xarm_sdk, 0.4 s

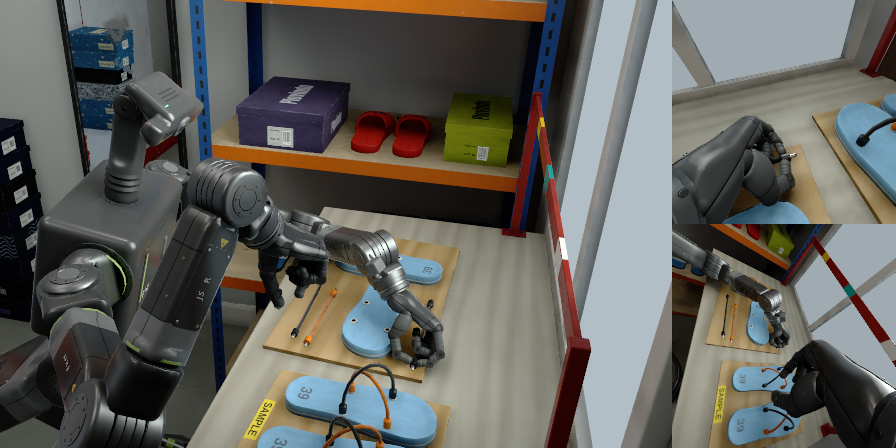R 427 -281 255, 0 1 -100, 67 74 0, 11, tips 15 29 124, 15 65 125, 6 44 74, -10 40 66, -21 39 60. L 629 -116 6, -9 -51 -85, -99 16 0, 1, tips 18 -34 106, 19 -56 108, 6 -44 69, -10 -40 61, -21 -40 55. Base. Camera 537 -1055 766, -5 89 -45, 100 8 3
right.set_servo_cartesian([427.4, -281.4, 255.2, 179.7, -0.3, 137.7])
right.set_gripper_position(96)
right.move_thumb(15.0, 28.6, 124.4)
right.move_index(15.0, 64.8, 125.2)
right.move_middle(6.4, 44.0, 74.5)
right.move_ring(-10.0, 40.0, 65.9)
right.move_little(-21.4, 38.8, 59.6)
left.set_servo_cartesian([628.6, -115.6, 6.4, 179.7, -31.5, -99.3])
left.set_gripper_position(8)
left.move_thumb(17.7, -34.1, 106.1)
left.move_index(18.5, -56.4, 107.6)
left.move_middle(6.3, -43.6, 68.9)
left.move_ring(-9.8, -40.4, 60.8)
left.move_little(-20.9, -40.1, 55.0)
base.move(0.0, 0.0, 0.0)

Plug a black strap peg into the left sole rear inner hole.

right.set_gripper_position(95)
right.move_thumb(14.9, 28.7, 124.3)
right.move_index(14.6, 64.8, 125.1)
right.move_middle(6.3, 44.0, 73.7)
right.move_ring(-10.0, 40.0, 66.0)
right.move_little(-20.9, 38.9, 59.0)
left.set_servo_cartesian([628.4, -115.7, 9.0, 179.7, -31.4, -99.4])
left.set_gripper_position(4)
left.move_thumb(18.7, -43.2, 102.1)
left.move_index(20.5, -47.4, 103.6)
left.move_middle(6.3, -43.7, 64.4)
left.move_ring(-9.7, -41.3, 57.5)
left.move_little(-21.2, -40.9, 52.1)
